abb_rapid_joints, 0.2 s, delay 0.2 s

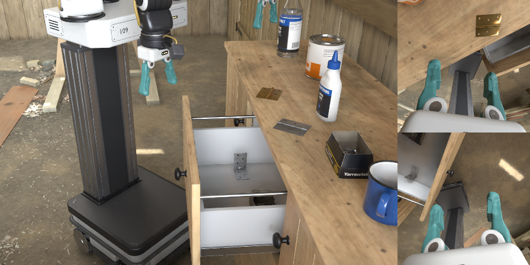R joints 12 34 -4 98 3 48 -17, 483 -292 370, 0 0 -100, 0 -100 0, 72. L joints -5 25 0 100 0 55 5, 483 139 429, 0 0 -100, 0 -100 0, 72. Torso joints 709. Camera 1126 -902 726, -57 67 -48, 76 65 0
T_ROB_R: MoveAbsJ [11.6,34.2,-4.3,97.7,3.3,48.3,-17.3], vmax, fine, tool0;
T_ROB_R: g_MoveTo 72.0;
T_ROB_L: MoveAbsJ [-5.2,25.0,0.2,99.7,-0.1,55.0,5.4], vmax, fine, tool0;
T_ROB_L: g_MoveTo 72.0;
Set_torso [709.1];

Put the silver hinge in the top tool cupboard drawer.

T_ROB_R: MoveAbsJ [11.3,36.0,-3.1,95.6,6.5,47.6,-14.2], vmax, fine, tool0;
T_ROB_R: g_MoveTo 63.0;
T_ROB_L: MoveAbsJ [-5.2,25.1,0.2,99.7,-0.1,55.0,5.4], vmax, fine, tool0;
